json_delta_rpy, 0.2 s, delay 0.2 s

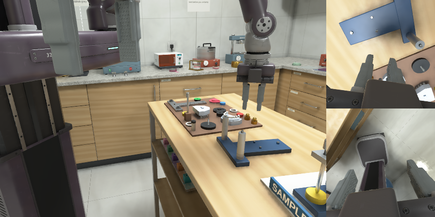R 315 -152 1165, 0 0 -100, 0 -100 0, 94. L 456 309 978, 0 0 -100, -100 -4 0, 28. Base. Camera 489 -351 1187, -42 85 -33, 90 44 -3

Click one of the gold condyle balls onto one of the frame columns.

{"left": {"position": {"x": 0.9, "y": 21.6, "z": -5.4}, "rotation": {"roll": 0.1, "pitch": -0.2, "yaw": 8.3}}}
